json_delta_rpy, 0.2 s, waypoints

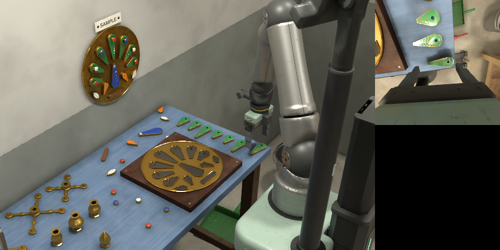R 330 -275 60, 0 0 -100, -8 -100 0, 93. Camera -382 1093 1124, 50 -67 -55, -80 -60 0

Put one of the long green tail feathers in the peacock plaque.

{"arm": {"position": {"x": -2.6, "y": -8.1, "z": -13.0}, "rotation": {"roll": 0.0, "pitch": 0.0, "yaw": 0.4}}}
